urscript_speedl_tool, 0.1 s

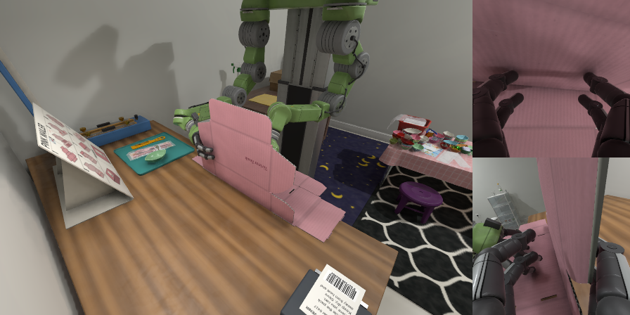R -69 383 657, 62 15 -77, -78 19 -59, 40, tips 18 -28 147, 18 28 147, -18 27 146, -18 -28 147. L 66 478 619, -37 73 -57, 84 0 -54, 88, tips 18 51 147, 18 -53 146, -18 -49 147, -18 50 147. Base. Camera 1287, 0 54 84, 100 1 0

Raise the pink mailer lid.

speedl(in_tool([-0.019, -0.084, -0.010, -0.11, -0.04, -0.66]), a=5) # right
rq_move(174) # right
set_thumb([0.000, 0.000, 0.000]) # right
set_index([0.000, 0.000, 0.000]) # right
set_middle([0.000, 0.000, 0.000]) # right
set_ring([0.000, 0.000, 0.000]) # right
speedl(in_tool([0.001, -0.003, 0.003, 0.00, 0.00, 0.00]), a=5) # left
rq_move(106) # left
set_thumb([-0.008, -0.012, -0.008]) # left
set_index([0.000, 0.010, -0.004]) # left
set_middle([0.000, 0.000, 0.000]) # left
set_ring([0.000, 0.000, 0.000]) # left
set_base([0.000, 0.000, 0.00])
